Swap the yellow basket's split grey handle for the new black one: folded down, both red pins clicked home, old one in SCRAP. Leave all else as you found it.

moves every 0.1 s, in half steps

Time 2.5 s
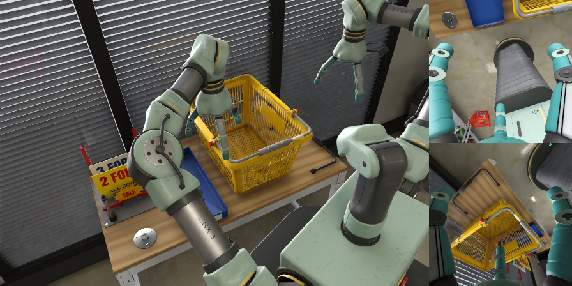C542 R593653479500600500428500431142t500418647i571541647m429541647e641600427 L491649422500600500572500570142t500582647i571459647m429459647e465607358

R500496497 L500498497
B503496496
B510486486
B519473474
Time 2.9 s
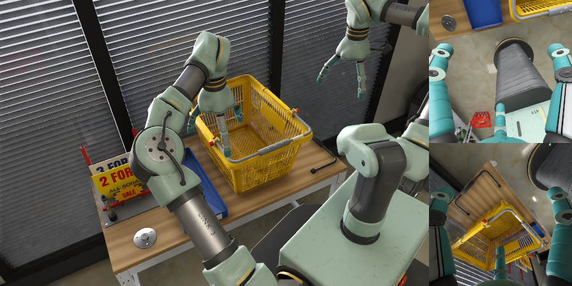C542 R597652480500600500426500432142t500418647i571541647m429541647e643600428 L494648426500600501574499568142t500582647i571459647m429459647e466607363

B527462463
L508502514 B531456458
B530456458
B526462464
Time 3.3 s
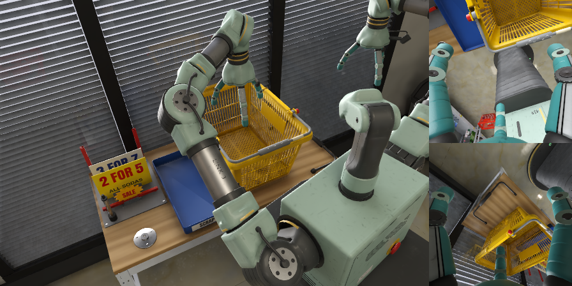C542 R620655500500600499419499441142t500418647i571541647m429541647e657600439 L511650458500600499581501559142t500582647i571459647m429459647e475608394

B518474474
B508488487
hold
hold
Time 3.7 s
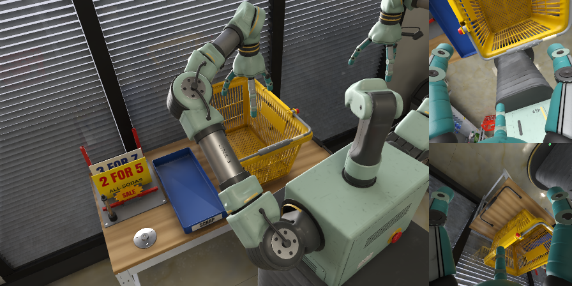C542 R627652501500600500417500444142t500418647i571541647m429541647e665599441 L516648462500600500583500556142t500582647i571459647m429459647e478607405

hold
hold
hold
R504502501
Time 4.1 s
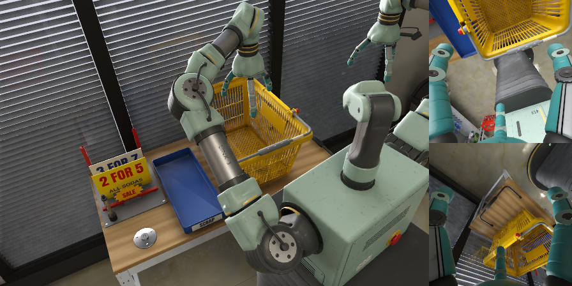C542 R627654502500600499417499444142t500418647i571541647m429541647e664600442 L516649464500600500583500556142t500582647i571459647m429459647e480607406

hold
hold
hold
hold
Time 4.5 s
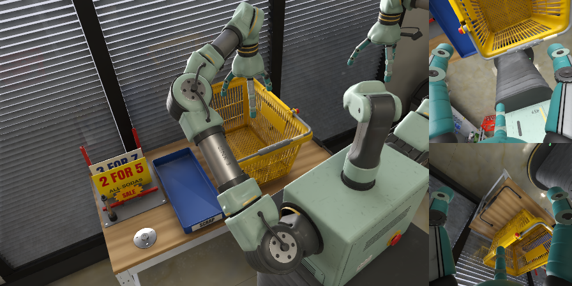C542 R626653501500600500417500444142t500418647i571541647m429541647e664600441 L516649463500600500583500556142t500582647i571459647m429459647e479607405

hold
hold
hold
R500496494
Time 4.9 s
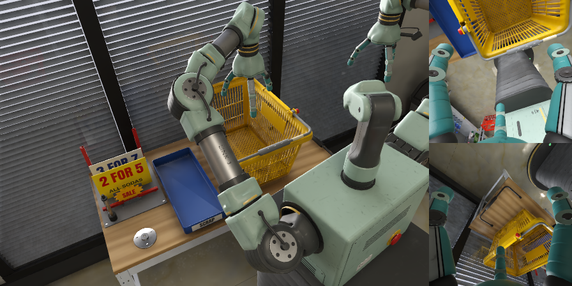C542 R627653502500600499417499444142t500418647i571541647m429541647e664600442 L516649463500600500583500556142t500582647i571459647m429459647e479607405

R503496492501496501500
R510500490500492503500
R519504488499486504500
R526510484500480506500
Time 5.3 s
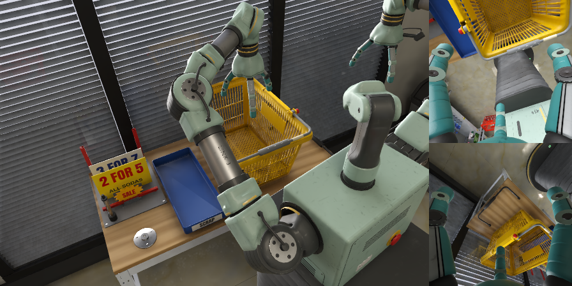C542 R628654501499600499419498441142t500418647i571541647m429541647e666601441 L516649463500600500583500556142t500582647i571459647m429459647e479607405

R530514479500474508500e538536491
R532520478501468510500e547546491
R532524475500462511500e550554491
R530530474501456513500e550560491
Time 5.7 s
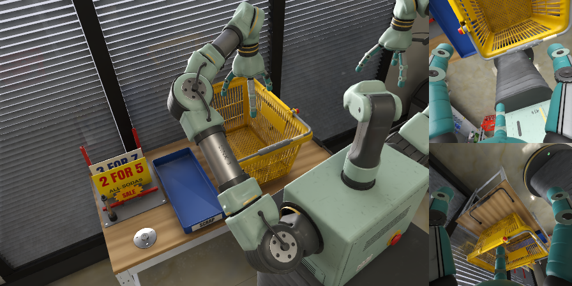C542 R634658497492600499433494426142t500418647i571541647m429541647e673608438 L516649463500600500583500556142t500582647i571459647m429459647e479607405

R526536472503448514500e551570493
R519540474504442516500e550578497
R510544473507436516500e545584504
R499546476508430517500e541590511
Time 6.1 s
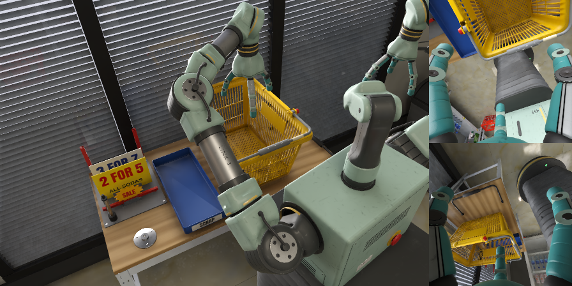C542 R637664494485599497457491410142t500418647i571541647m429541647e682620436 L516649463500600500583500556142t500582647i571459647m429459647e479607405

R488548479511424517500e534594518
R475546483514418517500e523596527
R462544487517414517500e512596538
R451538489520410515500e503592544
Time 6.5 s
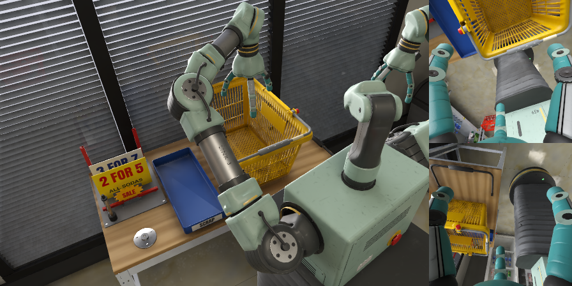C542 R632673491475597495509497400142t500418647i571541647m429541647e687636439 L516649463500600500583500556142t500582647i571459647m429459647e479607405

R441532490524408513500e493586551
R434522492528406512500e483578558
R428514494529406510500e475570563
R425504494532406508500e468558567
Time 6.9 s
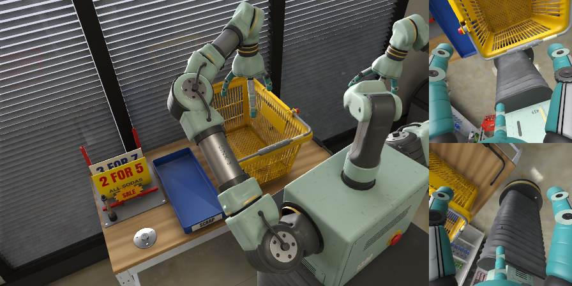C542 R623677490471596495553512416142t500418647i571541647m429541647e686649448 L516649463500600500583500556142t500582647i571459647m429459647e479607405

R422498494534408506500e460546566
R422490494535412505500e456536564
R425482494535416502500e452526560
R431476492535422499500e452512560 Le503500503
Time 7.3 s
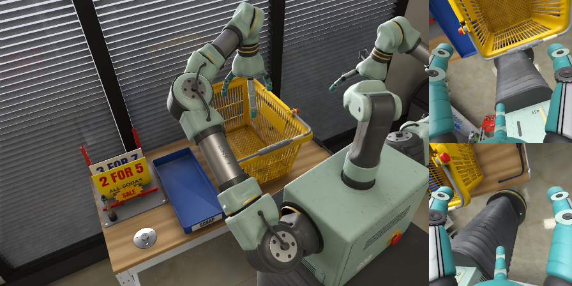C542 R609676490470595500588528463142t500418647i571541647m429541647e679656458 L516649463500600500583500556142t500582647i571459647m429459647e479607405

R437474492534428498500e452504551
R444474490533434496500e455498546
R451474492528442495500e458492540
R456474492526450495500e464490535
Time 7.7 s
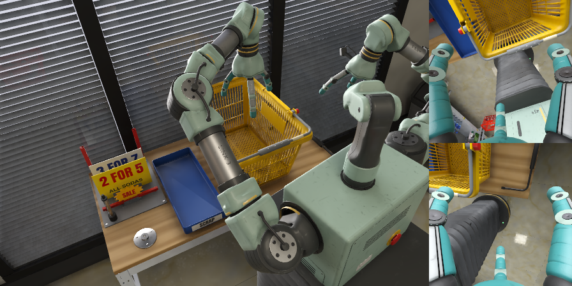C542 R600673489471596505596529499142t500418647i571541647m429541647e672656467 L516649463500600500583500556142t500582647i571459647m429459647e479607405

R465476492523458495500e468486528
R472480491518468496500
R480484494514476497500
R486488494509486497500
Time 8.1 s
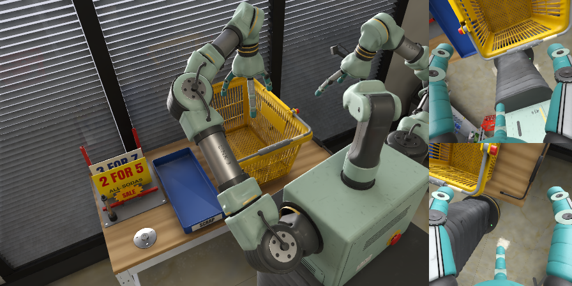C542 R595669489472595510594525524142t500418647i571541647m429541647e667654470 L516649463500600500583500556142t500582647i571459647m429459647e479607405

R493492496504492499500
hold
hold
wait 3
R500494494
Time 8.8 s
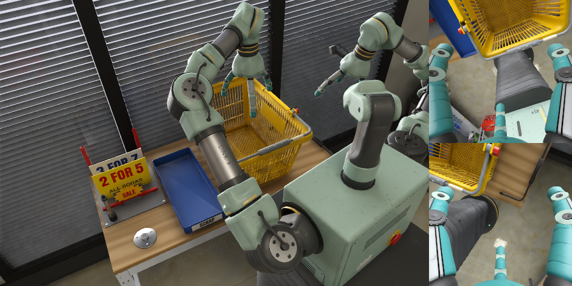C542 R594669488472595511593524526142t500418647i571541647m429541647e666653471 L516649463500600500583500556142t500582647i571459647m429459647e479607405

R499494493
hold
hold
hold
R470512515500496492500 L470530504500504500500
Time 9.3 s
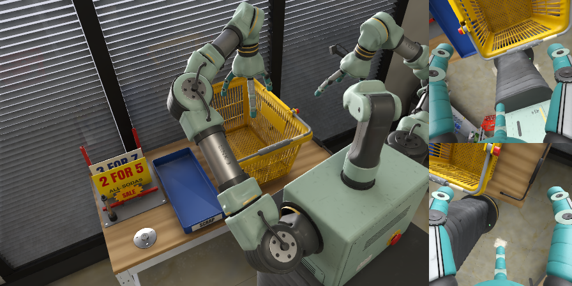C542 R594668488472595511593524526142t500418647i571541647m429541647e666653471 L516649463500600500583500556142t500582647i571459647m429459647e479607405

R443526533498492483500 L442564512500510500500
R417538549495488477500 L415594518500514500500
R407540553492486474500 L406602521501516499500
R407542553493486473500 L406602521501516499500
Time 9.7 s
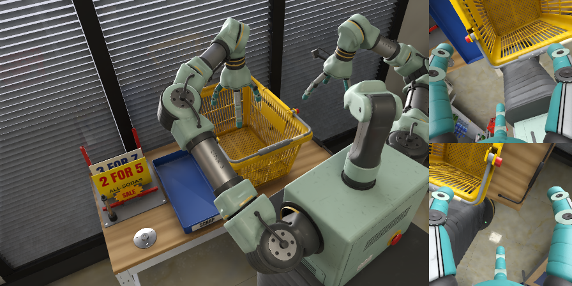C542 R583674495482598507594515531142t500418647i571541647m429541647e653652480 L505662466500600500586500550142t500582647i571459647m429459647e470615405

R411540549495486474500 L412598518501516501500
R414542549493486476500e390474542 L413598517501514501500
R420538546493486479500 L418594518501514501500
R441528534496490484500 L439568511
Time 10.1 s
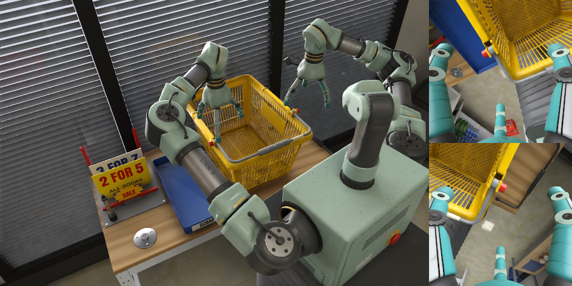C542 R569681503496600501592503538142t500418647i571541647m429541647e635648488 L490679470500600500590500543142t500582647i571459647m429459647e462626405

L466536505500506500500
R490502504
hold
hold
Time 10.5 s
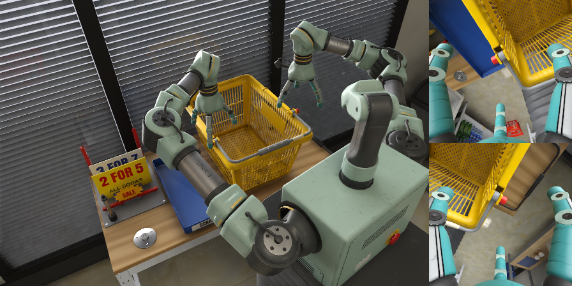C542 R565683506500600500592500540142t500418647i571541647m429541647e630647489 L486683471500600500591500540142t500582647i571459647m429459647e460629405

hold
hold
hold
R497498497 L497496494
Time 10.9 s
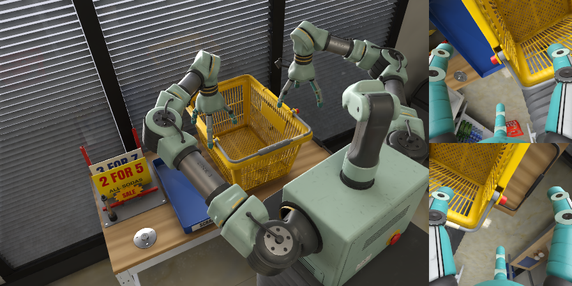C542 R565683506500600501592500540142t500418647i571541647m429541647e630647489 L486683471500600500591500540142t500582647i571459647m429459647e460629405

R497498497
hold
hold
hold
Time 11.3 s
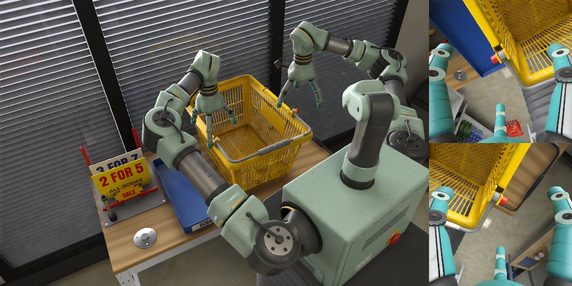C542 R565683506500600501592500540142t500418647i571541647m429541647e630647489 L486683470500600500591500540142t500582647i571459647m429459647e460628405

R499516499 L499518499
R496534499499500499500 L497536500
R494550500 L496554501
R493554501 L496556501
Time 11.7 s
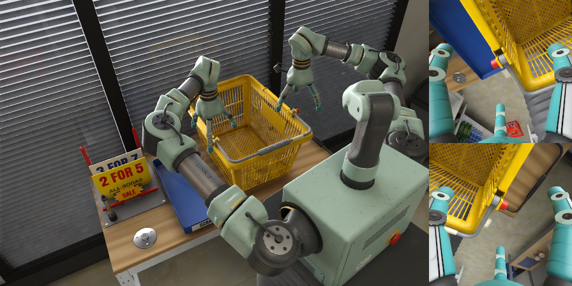C542 R565688506500600500592500540142t500418647i571541647m429541647e630650489 L485688471500600500591500541142t500582647i571459647m429459647e459631405

R493552501500498500500 L496554501501498499500
R496546501 L497548500e493544510
R497538500 L499540499
R499530499 L500532497
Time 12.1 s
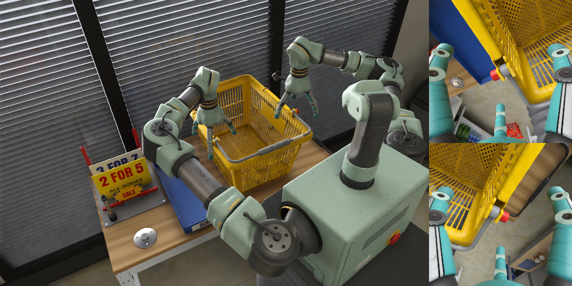C542 R564697507500600500591500541142t500418647i571541647m429541647e630655490 L485697472500600500591500541142t500582647i571459647m429459647e457638406

R500518497
hold
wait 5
R501496496
hold
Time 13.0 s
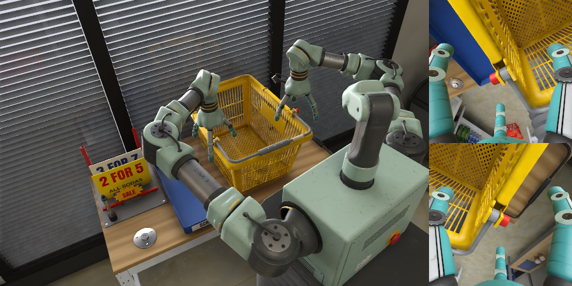C542 R564699507500600500591500541142t500418647i571541647m429541647e630657490 L485699472500600500591499541142t500582647i571459647m429459647e457640406

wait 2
Li498501499m502501499
Li491505503m509505503
Li482511505m518511505
Li482511505m518511505
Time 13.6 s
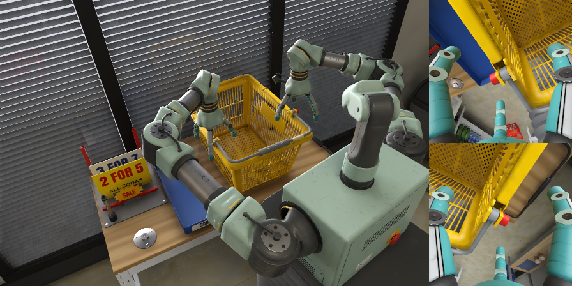C542 R564699507500600500591500541142t500418647i571541647m429541647e630657490 L485699472500600500591499541130t500582647i560466650m440466650e457640406

Li482511503m518511503
Li481510502m519510502
Li481510500m519510500
Li482510499m518510499
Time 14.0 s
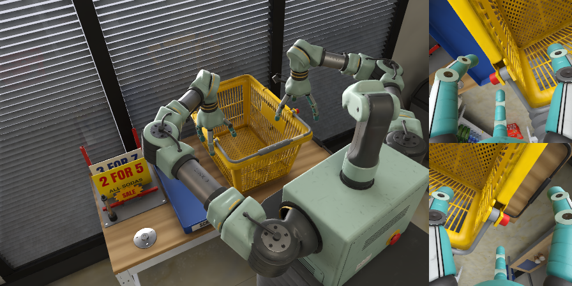C542 R564699507500600500591500541142t500418647i571541647m429541647e630657490 L485699472500600500591499541097t500582647i538478652m462478652e457640406

Li482511497m518511497
Li482510496m518510496
Li483510495m517510495
Li483510493m517510493
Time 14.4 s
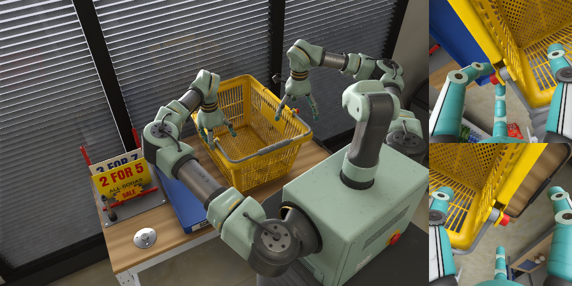C542 R564699507500600500591500541142t500418647i571541647m429541647e630657490 L485699472500600500591499541065t500582647i517490648m483490648e457640406

Li484510492m516510492
Li484509491m516509491
Ri496498500m504498500 Li484508491m517507491
Ri482489506m518489506 Li483505491
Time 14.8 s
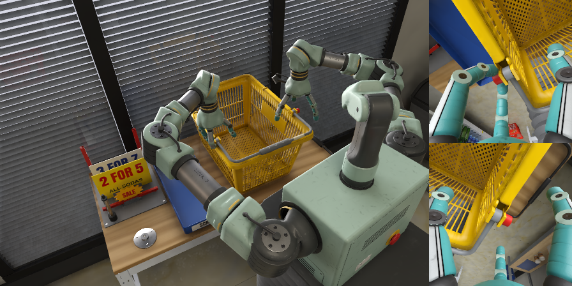C542 R564699507500600500591500541142t500418647i568540647m432540647e630657490 L485700472500600500591499541059t500582647i514496645m485496645e457640406

Ri482489505m518489505 Lm516503492
Ri482489504m518489504 Li484503492
Ri481489502m519489502
Ri481490501m519490501
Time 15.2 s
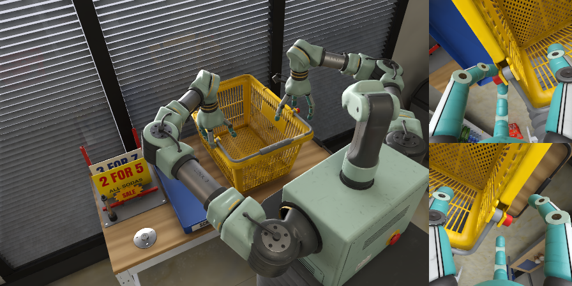C542 R564699507500600500591500541109t500418647i546526652m454526652e630657490 L485700472500600500591499541059t500582647i514496645m485496645e457640406

Ri481490499m519490499
Ri482490498m518490498
Ri482489496m518489496
Ri483490495m517490495
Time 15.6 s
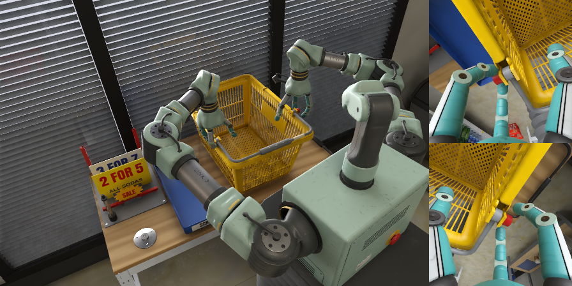C542 R564699507500600500591500541075t500418647i524514650m476514650e630657490 L485700472500600500591499541059t500582647i514496645m485496645e457640406

Ri483490494m517490494
Ri483491492m517491492
Ri484491492m516491492
Ri484491491m516492491 L501496496
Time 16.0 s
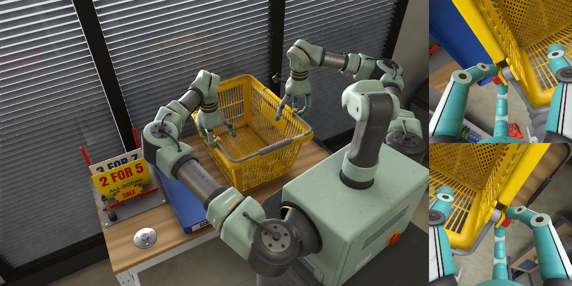C542 R564700507500600500591500541060t500418647i516507647m486506646e630657490 L485700472500600500591500541059t500582647i514495645m485495646e457640406

Ri483493491m516493491
R501496496 L500496494
R504496499 L496496493
R508496500 L492496491
R513496502m516496492 L487496490
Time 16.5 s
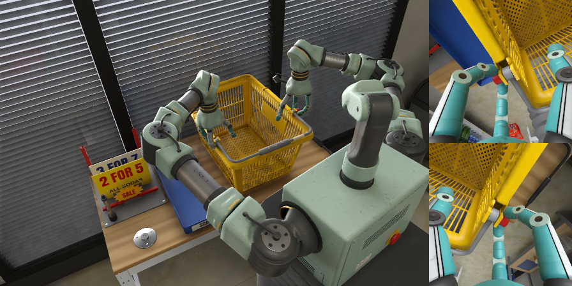C542 R565700508500600500591500541059t500418647i515504646m486503645e631657490 L484700471500600500591499541059t500582647i514496645m485496645e456640406

R514494503 L483496488
R517494503 L482496487
R518496505 L480496488
R520496506 L479496487
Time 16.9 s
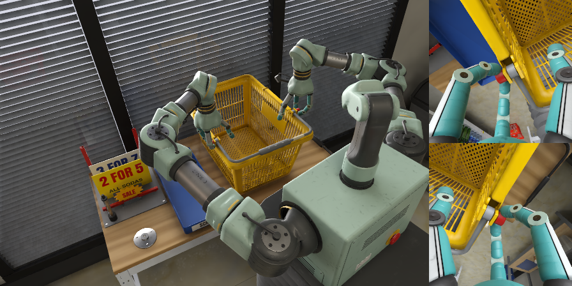C542 R567700508500600500591500541058t500418647i515500645m486498644e633657489 L482700470501600501591499541058t500582647i514500644m485500644e455640404

R520496506 L478496488
R521496507 L475496485
R521496507 L475496485
R520496506 L478496485
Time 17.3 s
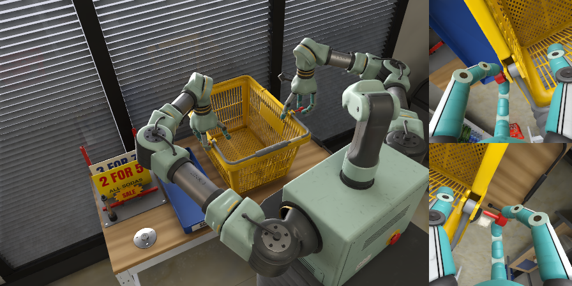C542 R570700510500600500591500541058t500418647i515502645m486500644e635657488 L479700469500600500591499541058t500582647i514499644m485498644e453640402

R521496507 L479496487
R521496507 L478496488
R521496507t500506503 L476496487
Rt500510504i484498493m515500493
